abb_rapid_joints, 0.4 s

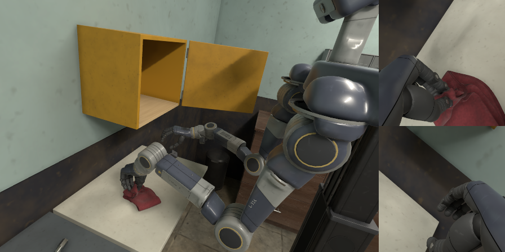R joints -14 14 46 80 60 -52 -77, 589 -256 910, 57 20 -80, 75 26 60, 44, tips 15 17 124, 21 76 125, 4 76 125, -13 77 121, -27 79 109. L joints -6 21 -3 83 15 -68 -21, 550 81 883, 2 -1 -100, -87 50 -2, 0, tips 18 -39 124, 22 -55 127, 4 -52 126, -13 -49 122, -28 -51 110. Torso joints 661. Base. Camera 199 642 1428, 28 -88 -38, -93 -35 14
T_ROB_R: MoveAbsJ [-13.8,14.0,45.8,80.5,59.6,-52.2,-77.0], vmax, fine, tool0;
T_ROB_R: g_MoveTo 44.1;
T_ROB_R: Set_thumb [15.3,17.2,124.2];
T_ROB_R: Set_index [21.0,76.3,125.3];
T_ROB_R: Set_middle [4.1,76.2,125.0];
T_ROB_R: Set_ring [-12.7,76.9,121.3];
T_ROB_R: Set_little [-27.4,78.7,109.3];
T_ROB_L: MoveAbsJ [-6.4,21.5,-3.1,83.0,14.5,-68.3,-21.3], vmax, fine, tool0;
T_ROB_L: g_MoveTo 0.0;
T_ROB_L: Set_thumb [17.6,-39.3,123.9];
T_ROB_L: Set_index [22.2,-55.3,127.0];
T_ROB_L: Set_middle [4.2,-52.0,126.1];
T_ROB_L: Set_ring [-12.7,-49.2,121.8];
T_ROB_L: Set_little [-28.4,-50.6,109.6];
Set_torso [660.7];
Set_base [0.0,0.0,0.0];

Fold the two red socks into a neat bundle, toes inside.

T_ROB_R: g_MoveTo 44.3;
T_ROB_R: Set_thumb [15.0,16.5,124.2];
T_ROB_R: Set_index [21.0,76.1,125.3];
T_ROB_R: Set_middle [4.1,76.0,124.9];
T_ROB_R: Set_ring [-12.6,76.9,121.2];
T_ROB_R: Set_little [-27.0,79.0,109.1];
T_ROB_L: MoveAbsJ [-6.7,23.2,-3.4,81.8,13.5,-71.0,-20.2], vmax, fine, tool0;
T_ROB_L: g_MoveTo 63.1;
T_ROB_L: Set_thumb [15.2,-6.5,124.0];
T_ROB_L: Set_index [20.5,-85.7,124.4];
T_ROB_L: Set_middle [4.7,-84.4,124.6];
T_ROB_L: Set_ring [-12.2,-79.8,121.6];
T_ROB_L: Set_little [-28.2,-85.0,109.3];
Set_base [-0.1,-0.1,0.0];
